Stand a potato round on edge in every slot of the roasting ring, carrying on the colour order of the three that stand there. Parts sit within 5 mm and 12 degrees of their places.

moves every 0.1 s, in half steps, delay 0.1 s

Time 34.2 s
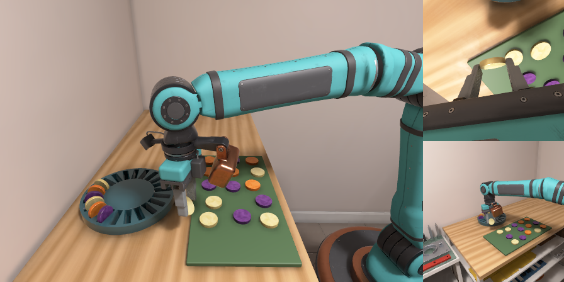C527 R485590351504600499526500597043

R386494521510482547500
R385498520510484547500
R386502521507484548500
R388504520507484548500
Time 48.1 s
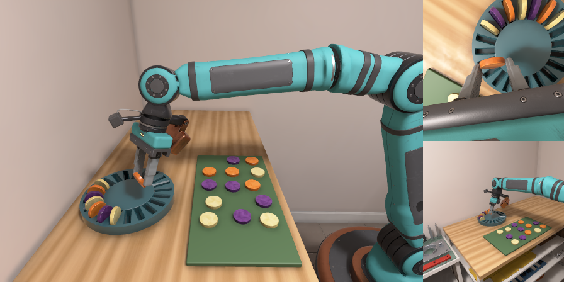C527 R457587369474594479435499576042

R478514463490542517500
R478516464491542518500
R479522467492542518500
R484524473494542519500
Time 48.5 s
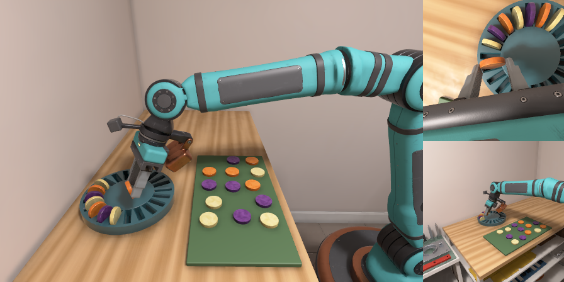C527 R453590363459589481457500590042

R490518481494530515500
hold
R500500498
hold
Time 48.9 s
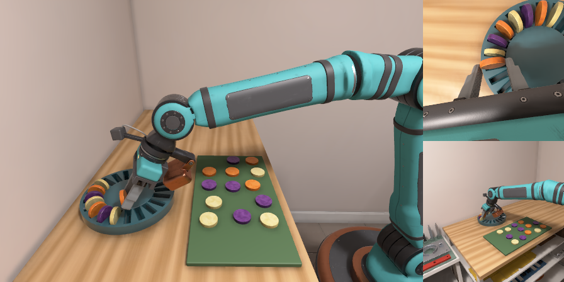C527 R451594359448585487475500597042

hold
R502498500
hold
R502500502
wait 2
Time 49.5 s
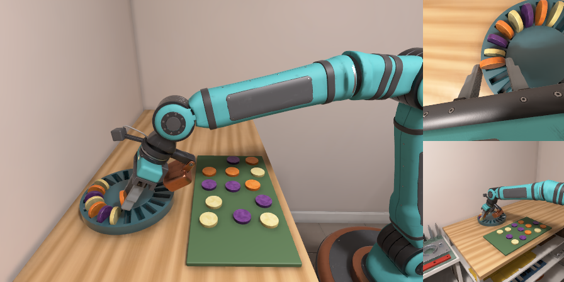C527 R451594359448585487475500597042

hold
R502520500497500510500
R502542500496500518500
R504552500496500516500
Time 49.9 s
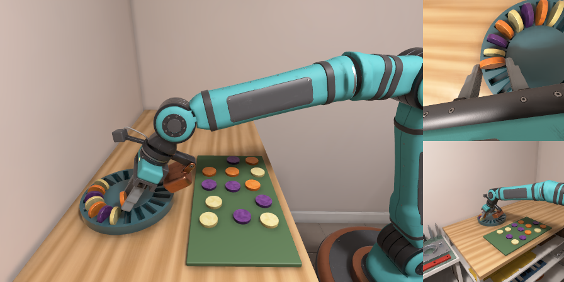C527 R450596359446583486475500597042

R504542500497500510500
R502526500
R502514500500500500516
R502504500500500500500
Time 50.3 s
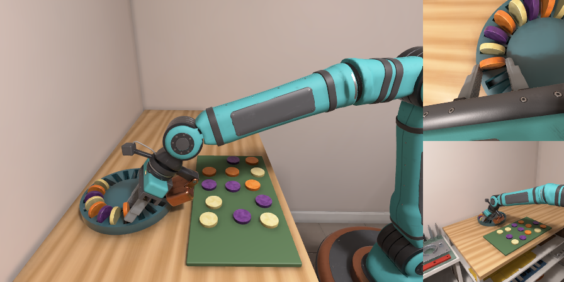C527 R451604359441580485475500597042

hold
hold
R502492500
R510468505500498494500
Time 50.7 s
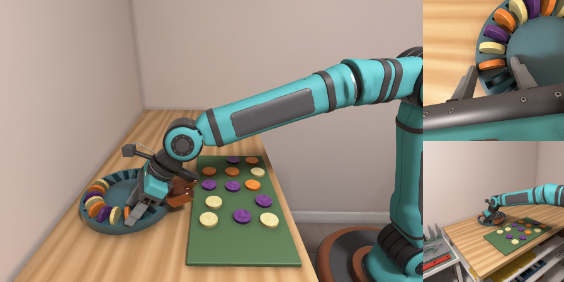C527 R451604359441580485475500597058

R519444510503494488500
R538438519506490476500
R555452528509486469500
R566470535513484461500
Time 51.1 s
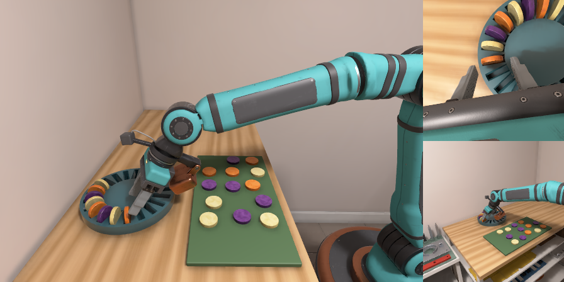C527 R455596361449585485471500596058

R571480538515482460500
R574486537516480460500
R573488537516480461500
R575492537518482459500
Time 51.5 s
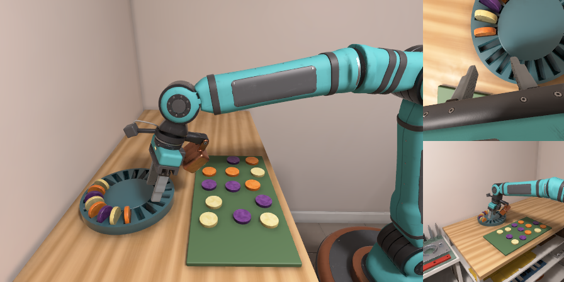C527 R466593367471595488461500592058

R574494538520482460500
R575498538520482461500
R575498538522482462500
R575500538522482462500
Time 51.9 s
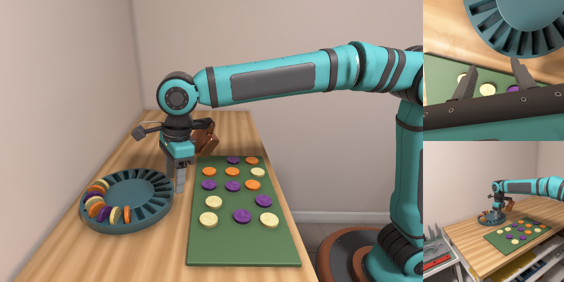C527 R479592374494600497451500587058

R573500537523482463500
R574502537525482464500
R574504537525480464500
R575506537527480465500
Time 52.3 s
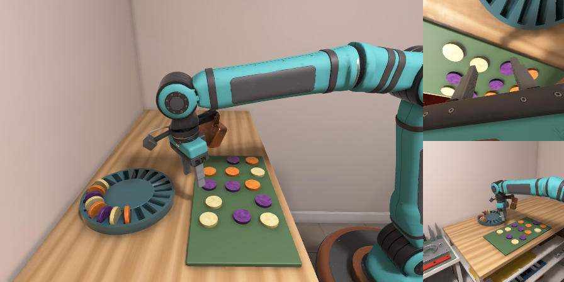C527 R491592380515598511442500582058

R573508537527480465500
R572510537528482466500
R572512536530482468500
R570516536531482469500
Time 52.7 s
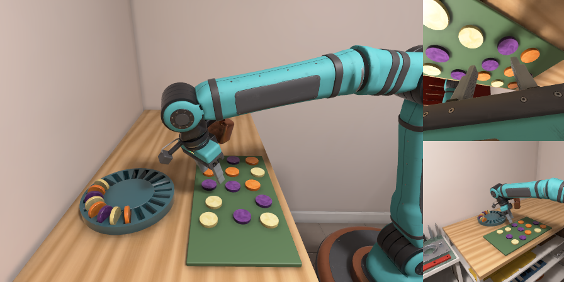C527 R503594386532591528433500574058

R571520535531482469500
R564530531531482471500
R556536527530482474500
R535528518521488482500
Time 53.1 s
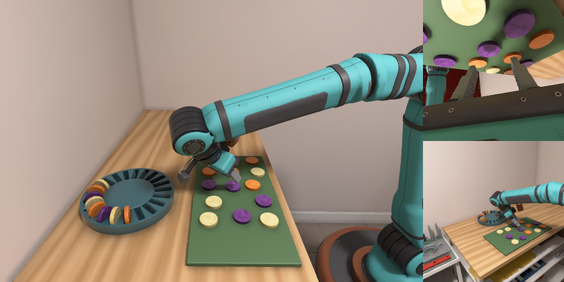C527 R515598392542577548426500567058

hold
R506500503503498496500
R503498501
hold
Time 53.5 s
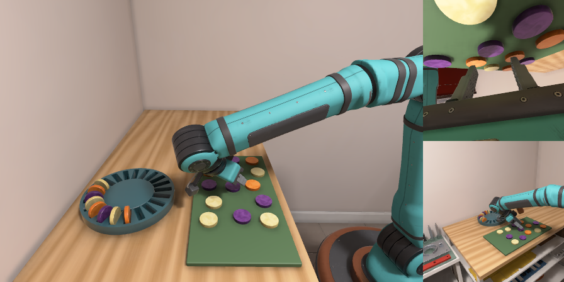C527 R518601393545571555423500564058

R502502499502500499500
R501518502510500493500
R501536502516500487500
R501538502514498488500
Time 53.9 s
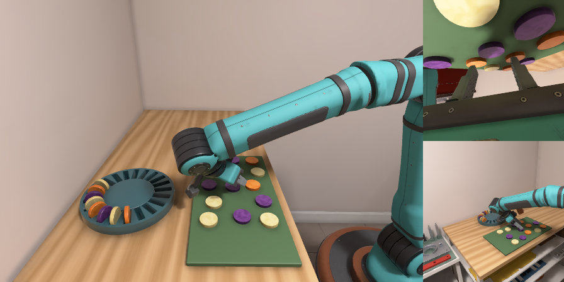C527 R518603393546568557423500563058

R500526500
R503508501504500498500
hold
hold
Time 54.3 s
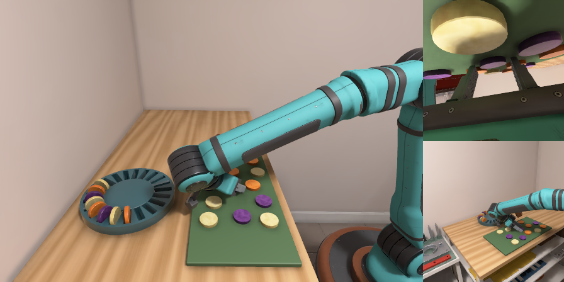C527 R518607393549563560422500563058

R503498501500500500482
R503498501
hold
hold
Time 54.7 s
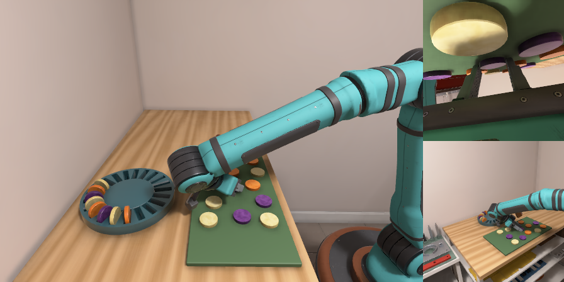C527 R518608393549563560422500563044

R500494500498500501500
R493474495491502509496
R482450491483506515500
R467440483473508522500
R455444479469510527500
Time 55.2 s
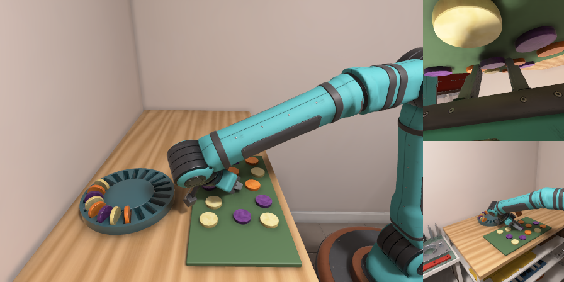C527 R516604393547567557423500564043

R445456471466510530500
R439464469467510531500
R435470465467510530500
R433474466466510532500
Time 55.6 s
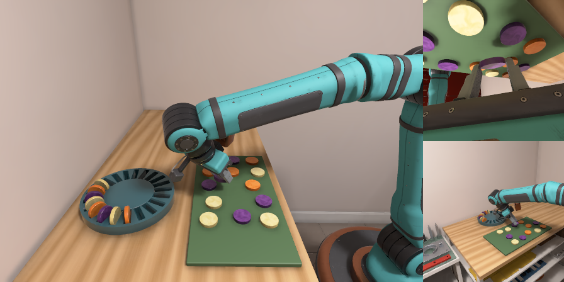C527 R508596388538583540427500568043

R433476465467510533500
R433478466469510534500
R434482464468510534500
R431484465470510535500
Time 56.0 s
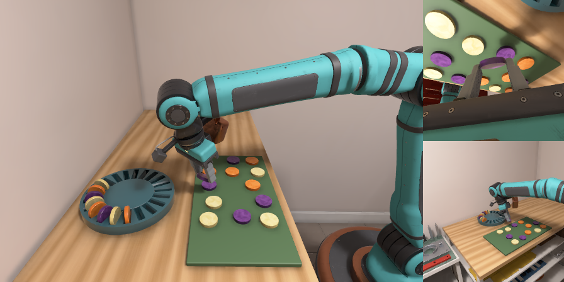C527 R496592382523595521431500573043

R432486463469510535500
R430488462471510536500
R431490463472510537500
R429492463471512536500
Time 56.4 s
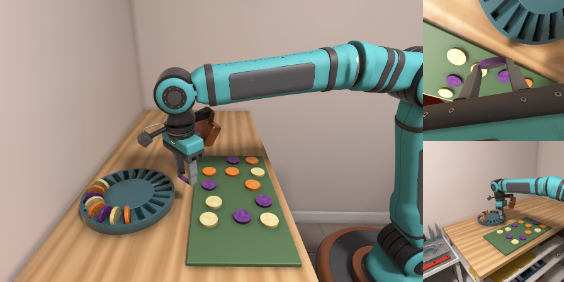C527 R483590376504600503436500577043

R430494462473512537500
R430498463471510538500
R430502461473510540500
R431506463472510539500
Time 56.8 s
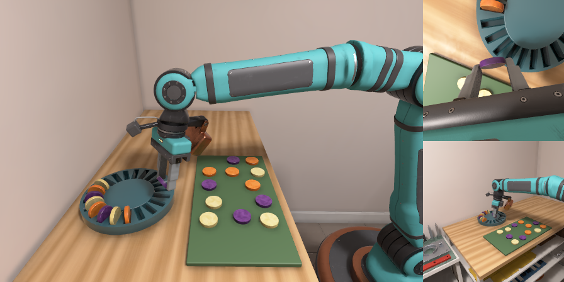C527 R471590369482598487441500581043

R435518464475510539500
R445528472476510535500
R464524482485508526500
hold
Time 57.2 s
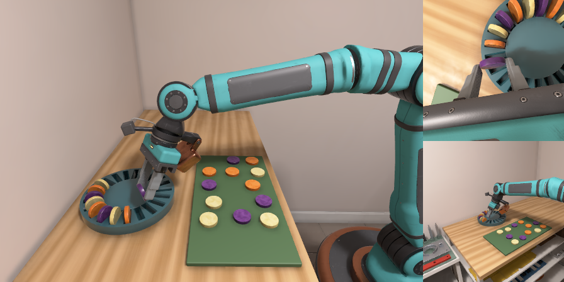C527 R459592363461588474446500584043

hold
hold
hold
R501526498494500508500
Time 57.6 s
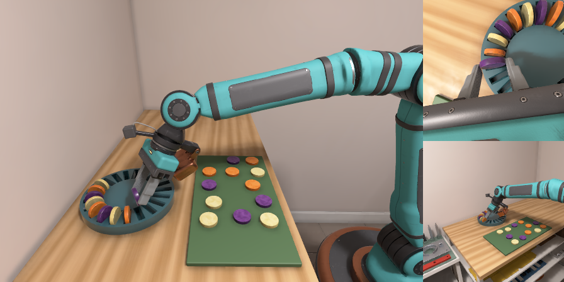C527 R457594362455585472448500585043

R501548498489500515500
R503556499
R504544502494500508500
R502526501
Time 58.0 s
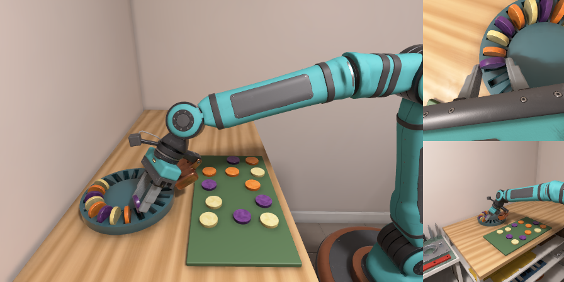C527 R457600362450581469448500585043

R502514501500500500515
hold
hold
hold
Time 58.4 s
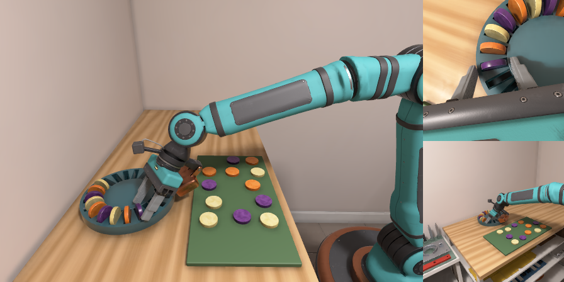C527 R457604362449580468448500585058

R502494501
R506470502504498495500
R514448503509494489500
R527440507515492478500
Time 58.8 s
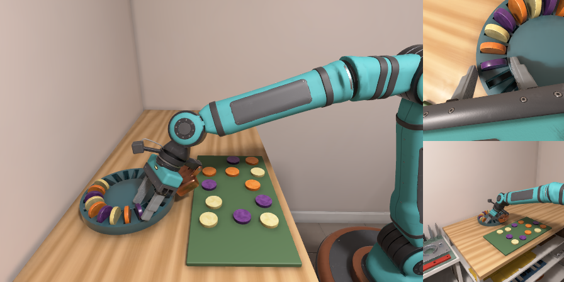C527 R457603362450581468447501585058

R541452511520490469500
R550468516525488465500
R554478517526488464500
R559484517529486463500
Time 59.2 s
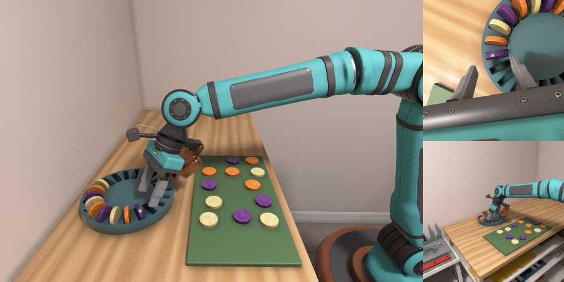C527 R463595364464590475443500582058

R559488518528486463500
R559492518528486463500
R561494518529488464500
R560496517532488464500
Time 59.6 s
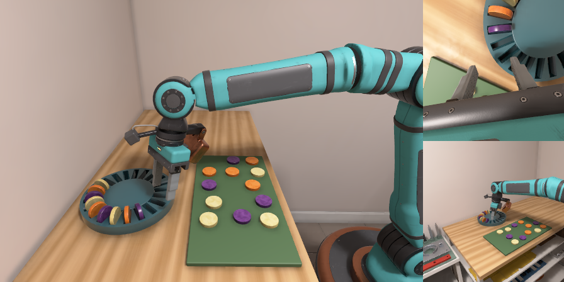C527 R472593367486598489436500577058

R560500518532488464500
R559504517531486464500
R559504517531486466500
R558504516533486468500
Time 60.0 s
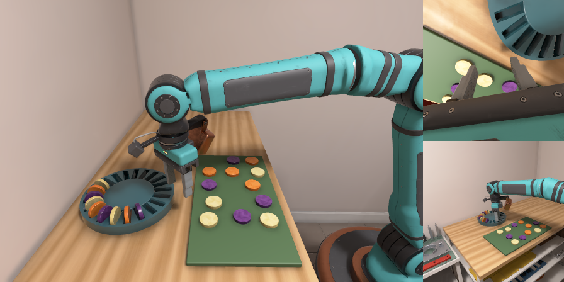C527 R482593370507600507431500572058

R559506517534488469500
R557510518535488468500
R556514517535486467500
R555518515537486469500
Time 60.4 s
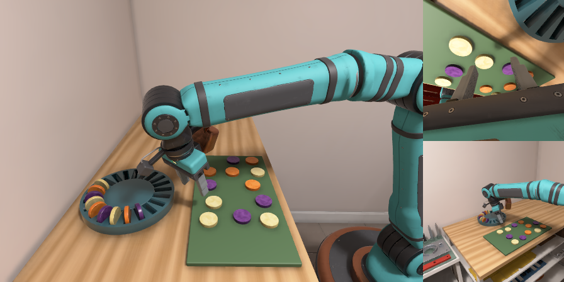C527 R492594373524593527425500567058

R552522513536486471500
R547528511536488471500
R536534512535488473500
R524526508524492481500
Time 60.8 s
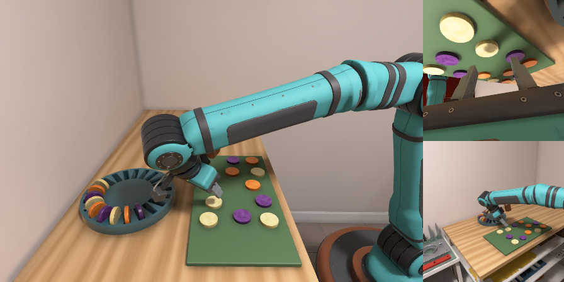C527 R501598375536580548420500560058

hold
hold
R503498501
R500498500500500500500
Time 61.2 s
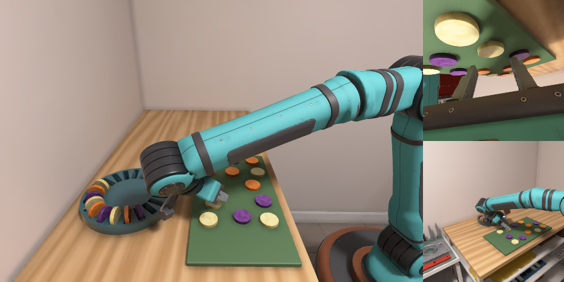C527 R503602376541571557418500557058

R500502500502500499500
R501518502510500493500
R501534502519500488500
R500536500517500488500
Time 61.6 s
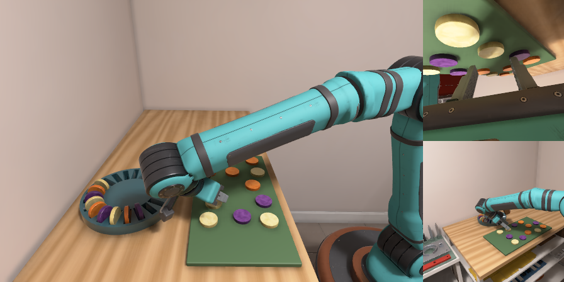C527 R503602376541570559418500557058

R500524500510500493500
R503508503
R503502503
hold
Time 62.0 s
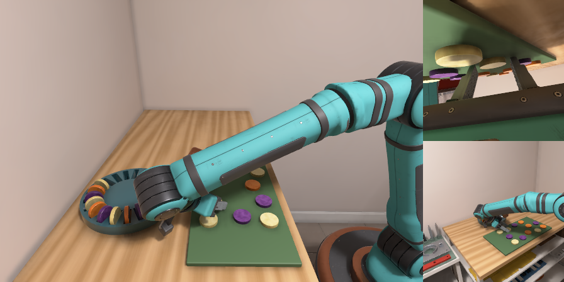C527 R503608376545563564418500557058

R501500502500500500482
hold
hold
R503498501
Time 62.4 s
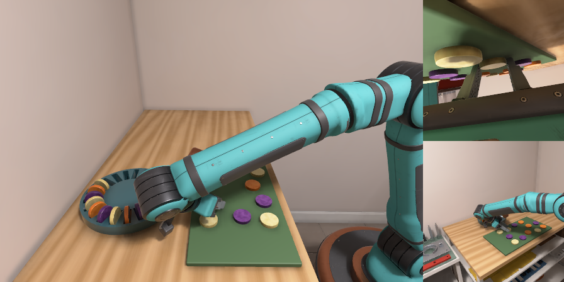C527 R503608376545562564418500557045

R503496501499500503500
R500478500490500508500
R494458500482502514496
R487446499472502520500
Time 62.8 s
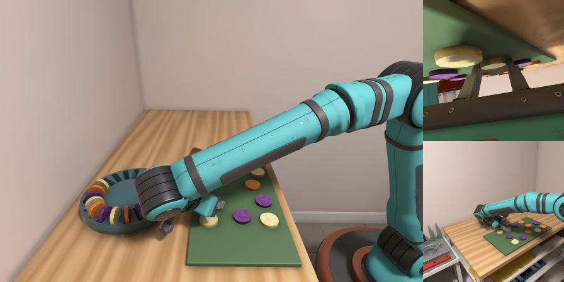C527 R503607376544564563418500557043

R477448497466504523500
R469456494464504527500
R461464492464504526500
R458468492462502527500
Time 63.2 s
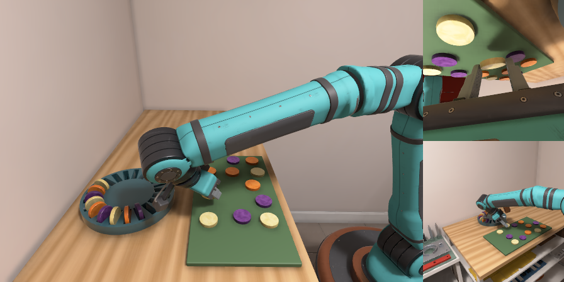C527 R499599375536579549419500559043

R457470491463502528500
R457474492463502529500
R454476492465504527500
R452480489465504528500
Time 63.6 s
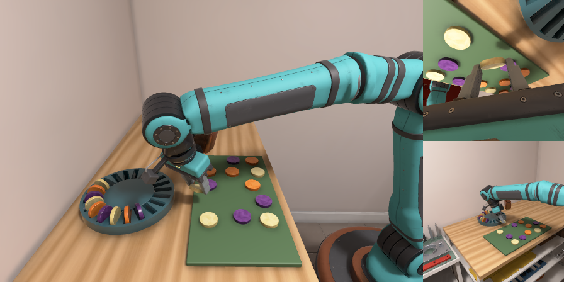C527 R492594373523593530420500560043

R451482490464504530500
R452482489464504529500
R450484488465502530500
R449488488464502529500
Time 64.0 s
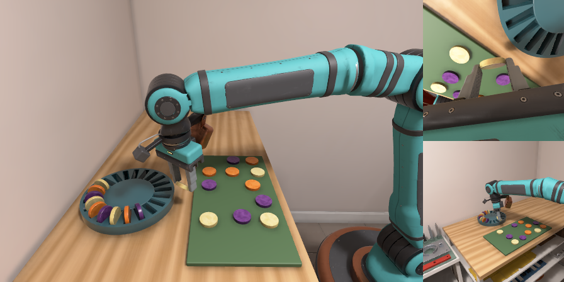C527 R483591372507599509422500562043

R447490488465502530500
R448494490464504529500
R448496489465504530500
R447502488464504529500
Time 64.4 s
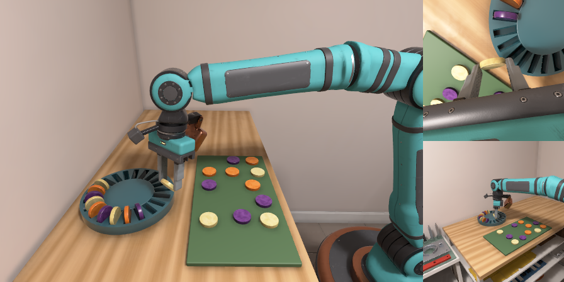C527 R474590369491599488423500563043

R449506487465504530500
R455518488466504531500
R465526491468504530500
R480522495478502521500
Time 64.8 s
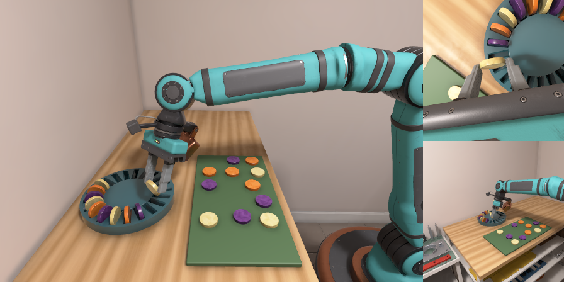C527 R465591367474591469424500565043

R491512498
hold
R501500498
R503500500500500500500
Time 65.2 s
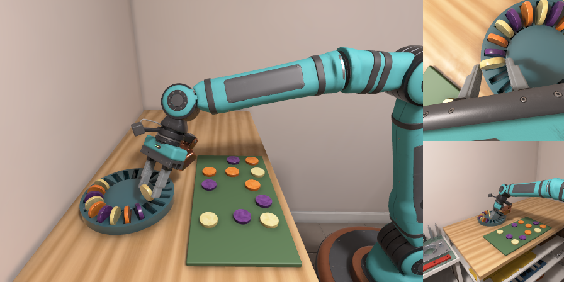C527 R462594367465585461425500566043

R503502500499500502500
R503522500491500508500
R503544500484500513500
R503552500484500513500
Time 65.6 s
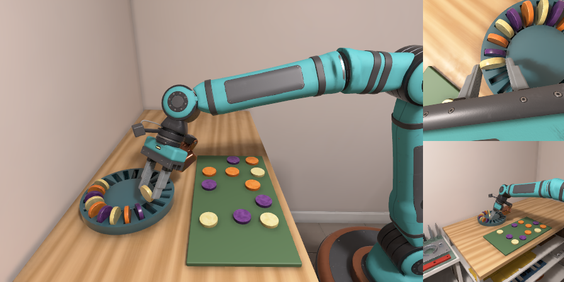C527 R462595367464584460425500566043

R503544500
R503526500
R502514501500500500515
hold
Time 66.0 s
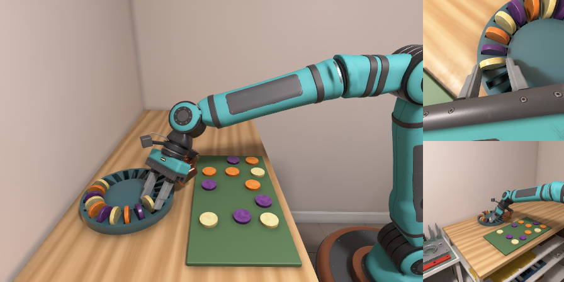C527 R462603366460579454425500566043

hold
hold
R504492501
R511468506505500497500
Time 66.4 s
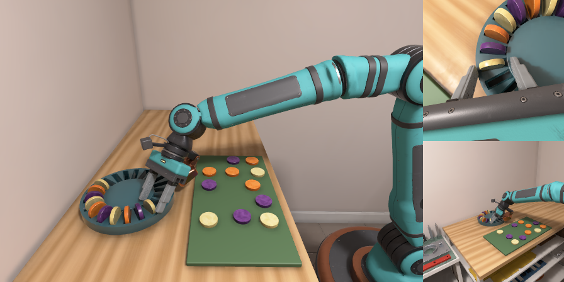C527 R462604367460579454425500566058

R520444514510500490500
R535438526521498484500
R551452539528498476500
R561470549535498472500
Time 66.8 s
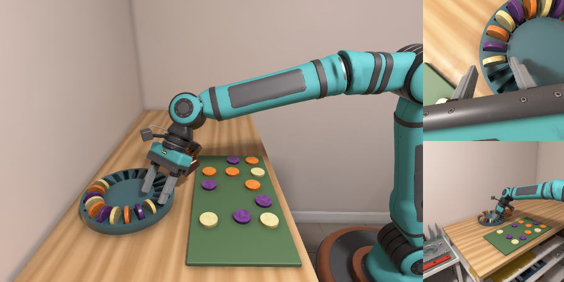C527 R465597369464583458424500565058

R566478552535498469500
R569486555537496469500
R569488555537496469500
R569494555538496470500
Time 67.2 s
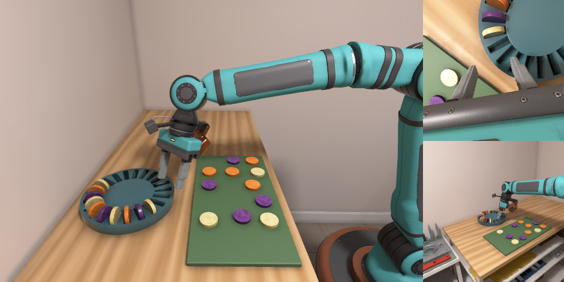C527 R475593377479595475423500564058

R569496553537496470500
R570498553537496469500
R570500553538496470500
R568502555537496470500
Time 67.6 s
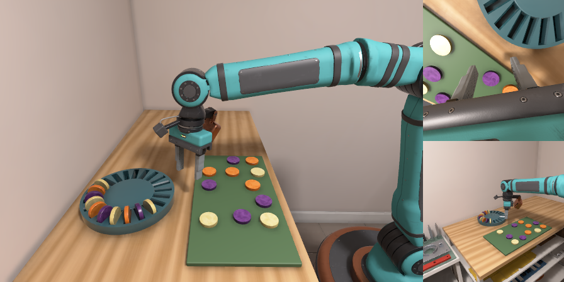C527 R487593387497600496422500562058

R570504554538496470500
R569506553537498470500
R568508552538498471500
R569510553539496472500
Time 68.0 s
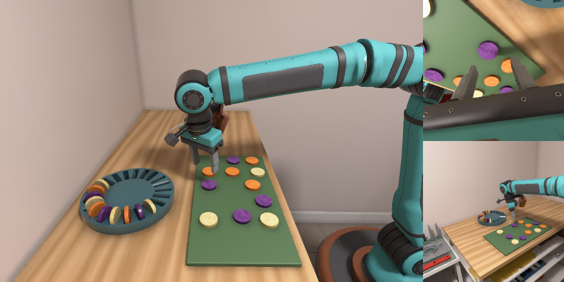C527 R498593396514597518421500561058

R568512551538496471500
R566516551538496470500
R565522550537496472500
R559532545538496473500
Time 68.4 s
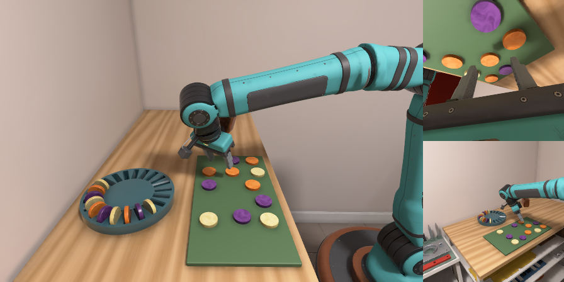C527 R510595405529587539420500559058

R551536539535496475500
R535528525524498481500
hold
R508502503505500496500
